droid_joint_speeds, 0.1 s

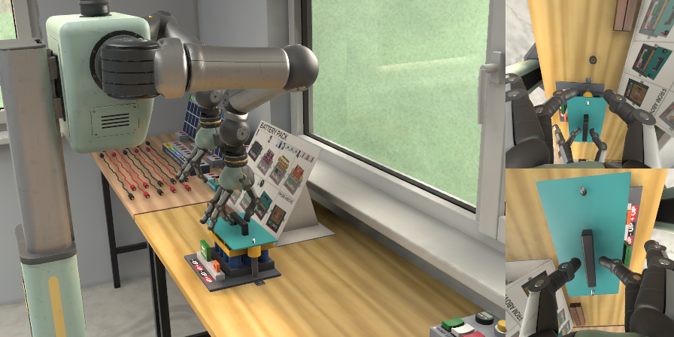R joints 87 2 -113 105 -69 -9 11, 372 35 135, 0 -1 -100, -100 0 0, 26, tips 0 -23 144, 23 85 142, 0 21 146, -23 91 139. L joints 97 49 -115 132 -72 -10 -11, 373 221 199, 0 0 -100, 100 -1 0, 40, tips 0 30 145, 23 -100 132, 0 -27 146, -23 -103 129. Torso joints 810. Base. Camera -179 -1441 754, 36 89 -29, 92 -39 -4

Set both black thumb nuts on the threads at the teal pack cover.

[0.00, 0.00, 0.00, 0.00, 0.00, 0.00, 0.00, 0.75, 0.000, 0.000, 0.000, 0.000, 0.032, -0.024, 0.000, 0.000, 0.000, 0.000, 0.000, 0.000, 0.00, 0.00, 0.00, 0.00, 0.00, 0.00, 0.00, 0.69, 0.000, 0.000, 0.000, 0.000, 0.000, 0.000, 0.000, 0.000, 0.000, 0.000, 0.000, 0.000, 0.000, 0.000, 0.000, 0.00]
